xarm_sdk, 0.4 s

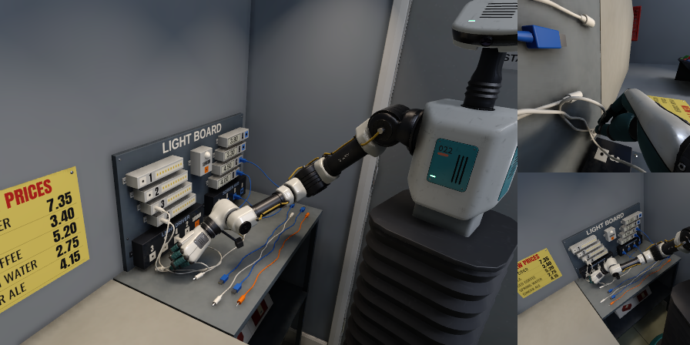R 464 -562 40, 46 -58 -67, 78 62 0, 0, tips 15 41 126, 16 56 127, 6 44 74, -10 40 66, -21 39 59. Base. Camera 900 193 701, -66 -65 -38, -71 70 6
arm.set_servo_cartesian([464.0, -562.3, 39.7, -179.9, 48.1, 128.4])
arm.set_gripper_position(0)
arm.move_thumb(14.9, 40.7, 125.9)
arm.move_index(15.9, 55.6, 126.6)
arm.move_middle(6.5, 43.9, 74.5)
arm.move_ring(-9.8, 39.9, 66.4)
arm.move_little(-21.1, 39.1, 59.3)
base.move(0.0, 0.0, 0.0)

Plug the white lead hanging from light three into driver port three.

arm.set_servo_cartesian([462.3, -554.7, 46.3, -179.9, 48.1, 128.9])
arm.move_thumb(16.0, 57.0, 120.6)
arm.move_index(19.0, 37.0, 120.4)
arm.move_middle(6.5, 44.0, 69.8)
arm.move_ring(-9.8, 39.9, 61.8)
arm.move_little(-20.3, 40.2, 55.2)
